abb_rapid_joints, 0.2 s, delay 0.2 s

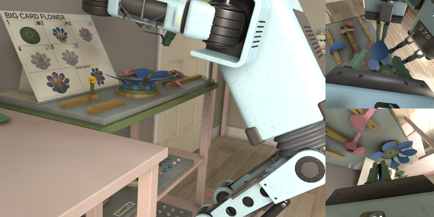R joints 133 53 -82 134 96 -69 -154, 413 -109 997, 24 45 -86, -85 52 3, 11. L joints 131 18 -82 78 -42 84 -65, 471 -35 1061, -45 -55 -71, -77 64 0, 77. Torso joints 345. Base. Camera -219 1121 1085, 44 -86 -25, -88 -47 5
T_ROB_R: MoveAbsJ [132.8,52.8,-81.5,133.6,96.0,-69.1,-154.0], vmax, fine, tool0;
T_ROB_R: g_MoveTo 10.9;
T_ROB_L: MoveAbsJ [131.0,18.1,-81.6,78.1,-42.0,84.2,-65.3], vmax, fine, tool0;
T_ROB_L: g_MoveTo 77.3;
Set_torso [345.0];
Set_base [0.0,0.0,0.0];

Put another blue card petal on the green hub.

T_ROB_R: g_MoveTo 8.8;
T_ROB_L: MoveAbsJ [130.0,18.1,-81.8,80.5,-43.0,81.6,-64.8], vmax, fine, tool0;
Set_base [-0.2,0.2,0.0];
